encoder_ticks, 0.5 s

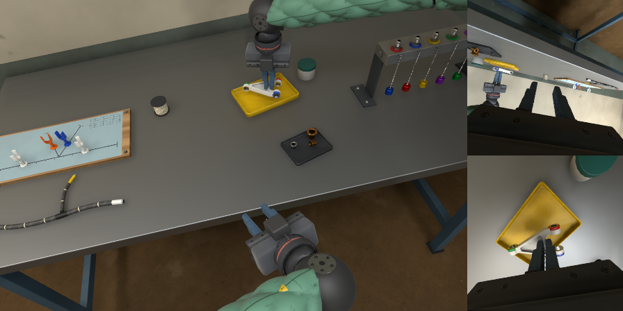R joints -60 132 42 75 116 -72 -105, 898 -546 60, 0 0 -100, -87 -49 0, 4. L joints 96 17 -103 126 23 -82 100, 662 -183 93, 84 -32 -44, 36 93 0, 32. Torso joints 553. Camera 455 41 670, 46 -42 -78, -76 -64 -11
1360,3546,2527,2902,3366,1228,856,4,3139,2237,877,3476,2306,1112,3184,32,553

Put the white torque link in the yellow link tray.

1340,3543,2533,2859,3371,1222,765,0,3139,2237,877,3477,2306,1112,3184,32,553
